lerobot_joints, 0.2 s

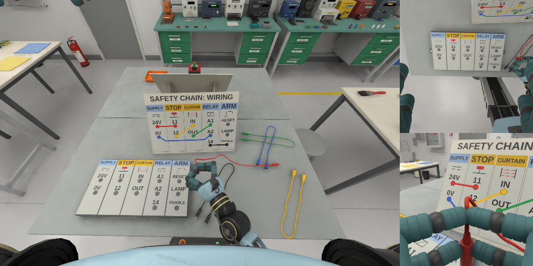R joints -38 10 -33 123 -152 -3 -131, 358 17 1031, 85 52 -4, 52 -86 0, 0, tips 19 -5 108, 19 6 108, -19 12 108, -19 -11 108. L joints 153 23 -138 53 -39 115 -74, 469 272 1467, 0 0 -100, 0 -100 0, 112, tips 19 66 131, 19 -66 131, -19 -66 131, -19 66 131. Torso joints 832. Base. Head 0 53. Camera 126 1 1524, 61 0 -80, 0 -100 0
{"right_j1.pos": -38.5, "right_j2.pos": 9.6, "right_j3.pos": -33.0, "right_j4.pos": 123.0, "right_j5.pos": -152.5, "right_j6.pos": -2.6, "right_j7.pos": -130.7, "right_grip.pos": 0, "right_thumb_x.pos": 18.6, "right_thumb_y.pos": -5.4, "right_thumb_z.pos": 108.4, "right_index_x.pos": 18.6, "right_index_y.pos": 6.5, "right_index_z.pos": 108.0, "right_middle_x.pos": -18.6, "right_middle_y.pos": 11.6, "right_middle_z.pos": 108.2, "right_ring_x.pos": -18.6, "right_ring_y.pos": -11.4, "right_ring_z.pos": 108.1, "left_j1.pos": 153.0, "left_j2.pos": 23.4, "left_j3.pos": -137.7, "left_j4.pos": 52.6, "left_j5.pos": -38.7, "left_j6.pos": 114.8, "left_j7.pos": -74.1, "left_grip.pos": 100, "left_thumb_x.pos": 18.6, "left_thumb_y.pos": 66.1, "left_thumb_z.pos": 131.0, "left_index_x.pos": 18.6, "left_index_y.pos": -66.1, "left_index_z.pos": 131.0, "left_middle_x.pos": -18.6, "left_middle_y.pos": -66.1, "left_middle_z.pos": 131.0, "left_ring_x.pos": -18.6, "left_ring_y.pos": 66.1, "left_ring_z.pos": 131.0, "t1.pos": 831.6, "forward.pos": 0.0, "left.pos": 0.0, "turn_left.pos": 0.0, "pan.pos": 0.0, "tilt.pos": 52.7}

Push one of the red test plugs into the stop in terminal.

{"right_j1.pos": -38.5, "right_j2.pos": 9.6, "right_j3.pos": -33.0, "right_j4.pos": 123.0, "right_j5.pos": -152.5, "right_j6.pos": -2.6, "right_j7.pos": -130.7, "right_grip.pos": 0, "right_thumb_x.pos": 18.6, "right_thumb_y.pos": 0.4, "right_thumb_z.pos": 104.2, "right_index_x.pos": 18.6, "right_index_y.pos": -2.1, "right_index_z.pos": 101.4, "right_middle_x.pos": -18.6, "right_middle_y.pos": 2.7, "right_middle_z.pos": 102.2, "right_ring_x.pos": -18.6, "right_ring_y.pos": -3.4, "right_ring_z.pos": 102.9, "left_j1.pos": 153.0, "left_j2.pos": 23.4, "left_j3.pos": -137.7, "left_j4.pos": 52.5, "left_j5.pos": -38.7, "left_j6.pos": 114.8, "left_j7.pos": -74.0, "left_grip.pos": 100, "left_thumb_x.pos": 18.6, "left_thumb_y.pos": 66.1, "left_thumb_z.pos": 131.0, "left_index_x.pos": 18.6, "left_index_y.pos": -66.1, "left_index_z.pos": 131.0, "left_middle_x.pos": -18.6, "left_middle_y.pos": -66.1, "left_middle_z.pos": 131.0, "left_ring_x.pos": -18.6, "left_ring_y.pos": 66.1, "left_ring_z.pos": 131.0, "t1.pos": 831.6, "forward.pos": 0.2, "left.pos": 7.4, "turn_left.pos": 0.0, "pan.pos": 0.1, "tilt.pos": 52.6}
